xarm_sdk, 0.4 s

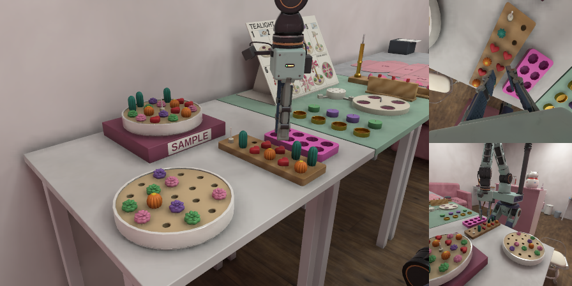R 448 153 81, -1 0 -100, 71 -70 -1, 32. Camera 3 754 377, 68 -60 -41, -67 -74 -2
arm.set_servo_cartesian([447.7, 152.8, 80.7, -179.6, 0.1, 45.3])
arm.set_gripper_position(197)

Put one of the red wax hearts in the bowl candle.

arm.set_servo_cartesian([447.8, 152.5, 70.2, -179.7, 0.1, 45.3])
